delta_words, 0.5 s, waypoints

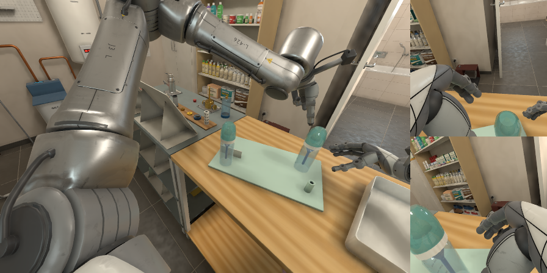R 457 388 415, -70 59 41, 50 -2 86, 90, tips 10 -2 134, 25 104 136, 6 105 135, -11 104 131. L 333 233 457, 39 91 -14, -34 0 -94, 89, tips 10 2 134, 25 -104 136, 7 -103 136, -11 -44 71. Base. Camera 500, 0 58 81, 100 0 0

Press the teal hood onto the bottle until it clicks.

R right 34 up 35 near 21 tipaway 0 open 1t500499500i500501500m500499500r500501500 L left 55 up 27 near 6 tipaway 0 open 1t500501500i500499500m500499500r500500501 B500500500
